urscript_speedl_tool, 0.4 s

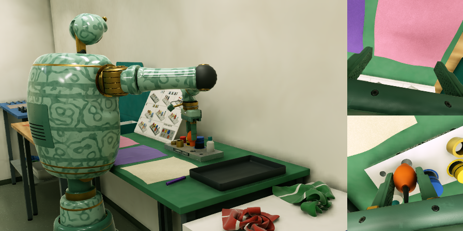R 56 395 1693, 0 100 0, -35 0 94, 38. L -328 321 2010, 1 100 1, -51 0 86, 110. Base. Camera 1336, -1 17 98, 100 5 0

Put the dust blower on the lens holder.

speedl(in_tool([-0.003, 0.007, 0.017, -0.01, 0.00, -0.02]), a=5) # right
rq_move(179) # right
speedl(in_tool([0.000, 0.000, 0.000, 0.00, 0.00, 0.00]), a=5) # left
rq_move(0) # left
set_base([0.000, 0.000, 0.000])
